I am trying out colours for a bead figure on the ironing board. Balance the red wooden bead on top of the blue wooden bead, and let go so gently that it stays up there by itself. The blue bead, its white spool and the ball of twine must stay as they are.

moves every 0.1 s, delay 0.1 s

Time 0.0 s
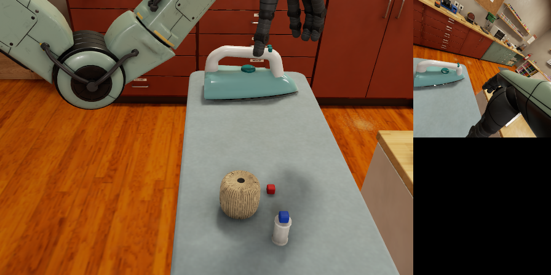C536 R538566426500600500571500570115t519487648i527625649m505626650r484626645e456562379

hold
Rm500498500
Ri497500500m500477498r500488501
Ri495500500m501448482r500451492
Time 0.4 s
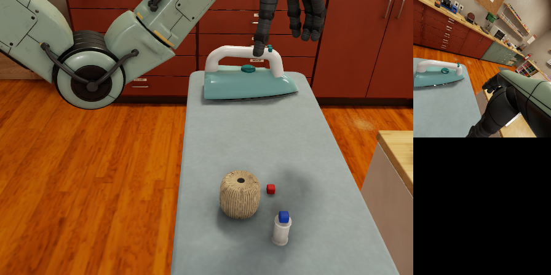C536 R538566426500600500571500570115t519487648i527625649m505624650r484626646e456562379

Ri493500499m502436455r502430465
Rm502455450r503442438
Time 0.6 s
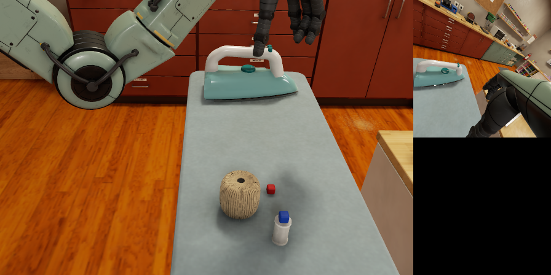C536 R538566426500600500571500570098t519487648i523624649m506584639r483590642e456562379

Rm502482466r503474446
hold
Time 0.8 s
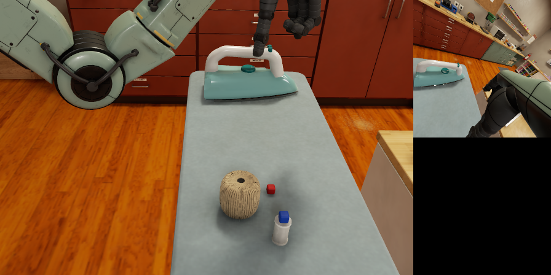C536 R538566426500600500571500570081t519487647i520621650m507554601r486549596e456562379

Rm500499492r500500492
R500500500i500501500
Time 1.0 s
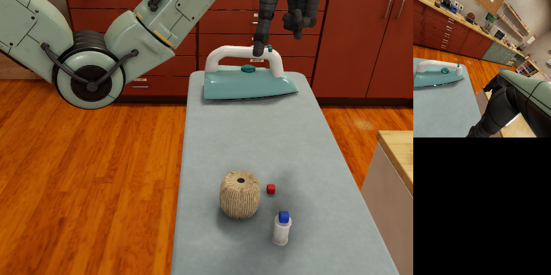C536 R538566426500600500571500570081t520487647i520621650m508553595r486548581e456562379

R500500497t500503501i500497500
R499501493t500507501i500493500
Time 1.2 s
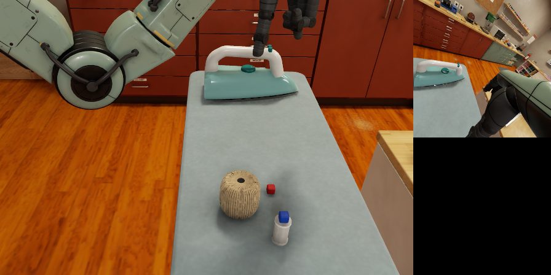C536 R538566426500600500571500570080t520487648i520621650m508553590r486548580e456562379

R499502487t500510501i500491500
R498503482t500511500i500491500
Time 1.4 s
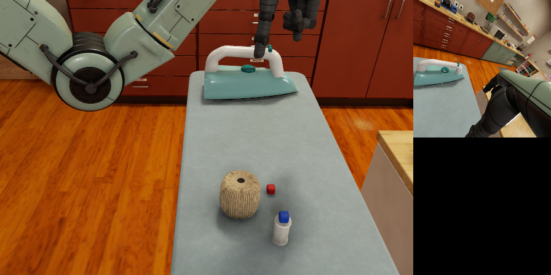C536 R538567424500600500571500570072t520492649i520615650m507552590r486548580e456562379

R498505480t500510500i500490500
R498506479t500510500i500490500
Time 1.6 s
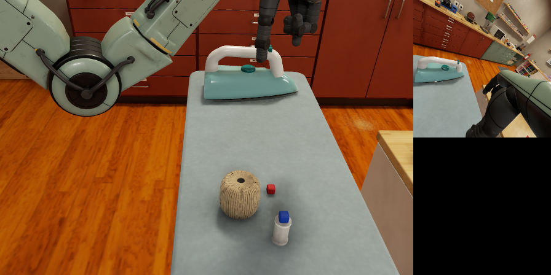C536 R537567420500600500571500570062t520500649i520609650m507552590r486548580e455563376

R499508478t500510500i500490500
R499510478t500511500i500490500
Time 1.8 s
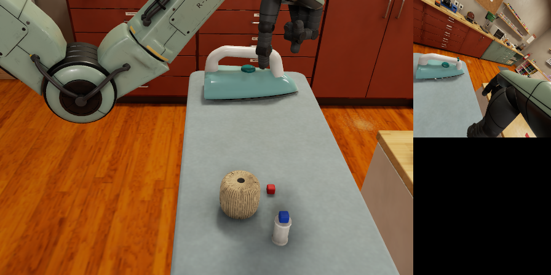C536 R537569415500600500571500570052t520506649i520602650m507552590r486548580e454564374

R498510479499504499500t500511500i500489500
R498511479497510498500t500510500i500489500
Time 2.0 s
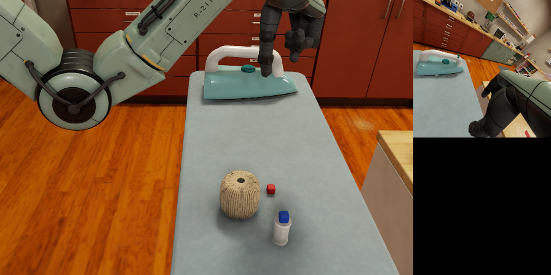C536 R537571410500600500572500570042t520512649i520596650m507552590r486548580e452566371

R497513481495514497500t500510500i500489500
R497515483494517496500t500510500i500495500
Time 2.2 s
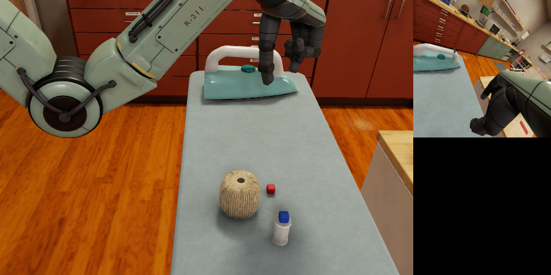C536 R536574405502600498578500563032t520519649i520589650m507552590r486548580e449568370

R498516485494518496500t500510500i500495500
R498517485494517497500t500503499i500493499m500500499r500500499
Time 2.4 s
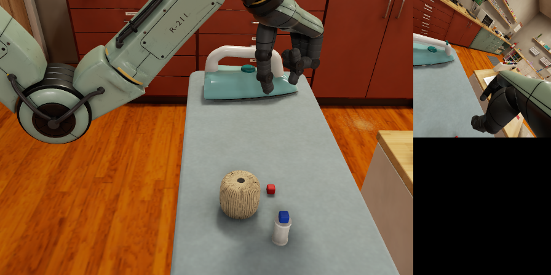C536 R536577401504600493585500552024t520525649i520585650m508552590r486548580e445571370

R498518485493517497500t501514497i502480496m500500497r500500497
R499518487493517497500t500501500i499500500m501500500r500500499
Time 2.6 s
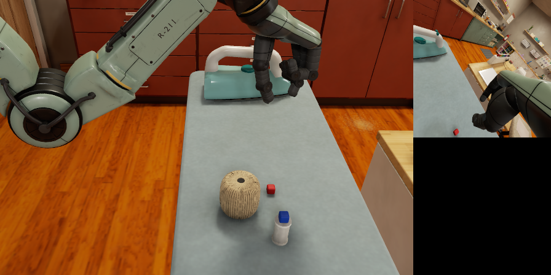C536 R536581398505599488591500540018t520528648i520580650m508552589r486548580e441573370

R499519488493517498500t500504500i500499500m500500501
R499521489493518498500t499496502i498510502r500500502
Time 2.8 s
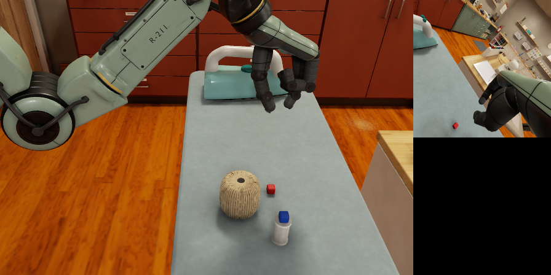C536 R535585394505598483596500528012t520533648i521576649m508552589r487548578e437575371

R500521491493518498500i499505501r500500501
R500522492493517499500
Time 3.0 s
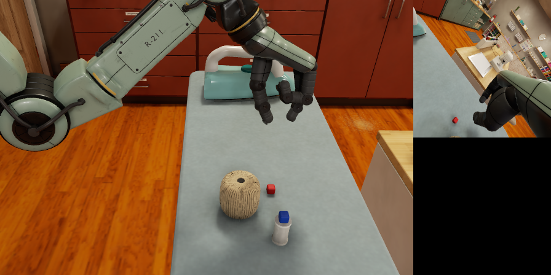C536 R535590392503597477599500514015t520532649i520579650m508552589r487548580e434576371

R500523493493517500500t500499500
R500523494493517500500
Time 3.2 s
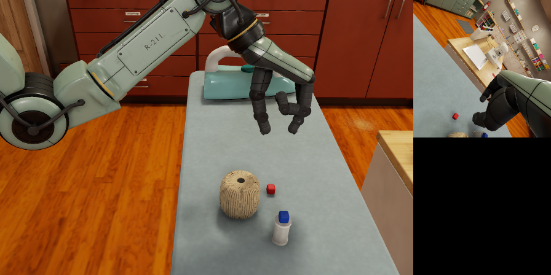C536 R535595390500596472600500501017t519530649i520582650m508552589r487548580e433577373

R500522495494513500500
R500523495497506500500
